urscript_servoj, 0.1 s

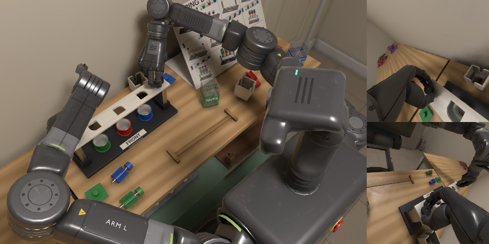R joints 100 9 -78 40 121 -101 -87, 564 -48 149, 0 0 -100, -56 83 0, 22, tips 15 29 124, 24 66 125, 6 66 124, -10 40 63, -21 39 57. L joints 124 37 -117 94 79 -97 116, 550 281 148, -1 0 -100, -41 -91 0, 22, tips 15 -29 124, 24 -64 125, 6 -66 124, -10 -40 63, -21 -39 56. Torso joints 230. Base. Camera -15 331 905, 44 -36 -83, -65 -76 -1
servoj([1.7408, 0.1657, -1.3700, 0.6934, 2.1069, -1.7622, -1.5147]) # right
rq_move(197) # right
set_thumb([0.015, 0.029, 0.124]) # right
set_index([0.024, 0.066, 0.125]) # right
set_middle([0.006, 0.066, 0.124]) # right
set_ring([-0.010, 0.040, 0.063]) # right
set_little([-0.021, 0.039, 0.057]) # right
servoj([2.1704, 0.6471, -2.0412, 1.6336, 1.3794, -1.6959, 2.0250]) # left
rq_move(198) # left
set_thumb([0.015, -0.029, 0.124]) # left
set_index([0.024, -0.064, 0.125]) # left
set_middle([0.006, -0.066, 0.124]) # left
set_ring([-0.010, -0.040, 0.063]) # left
set_little([-0.021, -0.039, 0.056]) # left
set_torso([0.230])
set_base([0.000, 0.000, 0.0000])

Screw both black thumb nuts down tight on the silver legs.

servoj([1.7255, 0.2810, -1.3609, 0.9020, 2.0912, -1.5860, -1.2426]) # right
rq_move(237) # right
set_thumb([0.017, 0.051, 0.117]) # right
set_index([0.022, 0.053, 0.121]) # right
set_middle([0.005, 0.056, 0.120]) # right
set_ring([-0.010, 0.040, 0.061]) # right
set_little([-0.020, 0.040, 0.055]) # right
servoj([2.1928, 0.7238, -2.0404, 1.7209, 1.3121, -1.5832, 1.8395]) # left
rq_move(238) # left
set_thumb([0.017, -0.051, 0.116]) # left
set_index([0.022, -0.054, 0.122]) # left
set_middle([0.006, -0.056, 0.121]) # left
set_ring([-0.010, -0.040, 0.060]) # left
set_little([-0.020, -0.040, 0.055]) # left
set_base([0.000, 0.000, 0.0002])
